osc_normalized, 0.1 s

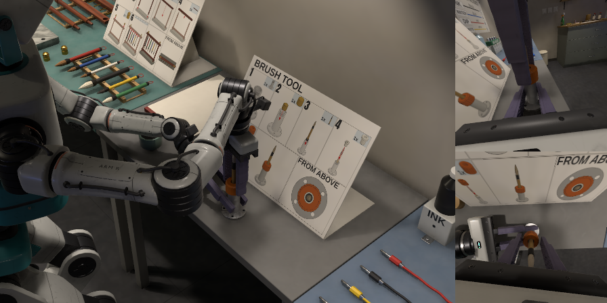R 506 -218 98, 0 0 -100, 10 -100 0, 50. L 508 -227 35, 26 -90 -34, -96 -28 0, 29. Camera 51 -1197 1075, 32 71 -63, 91 -41 0

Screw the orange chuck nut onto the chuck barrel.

[-0.003, 0.000, -0.001, 0.004, -0.003, 0.287, 0.56, 0.000, 0.000, 0.000, 0.000, 0.000, 0.000, 1.00]
